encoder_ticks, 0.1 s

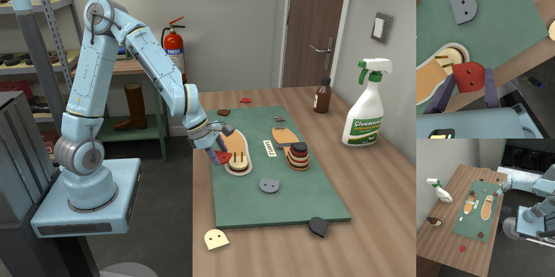R joints -54 25 -79 129 46 32 131, 479 -92 100, 42 -18 -89, -38 -92 0, 55. Torso joints 572. Base. Camera 456 -762 584, 0 85 -52, 100 -3 -4
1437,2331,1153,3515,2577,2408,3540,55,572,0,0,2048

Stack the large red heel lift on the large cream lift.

1466,2288,1215,3505,2567,2404,3464,47,572,0,0,2048
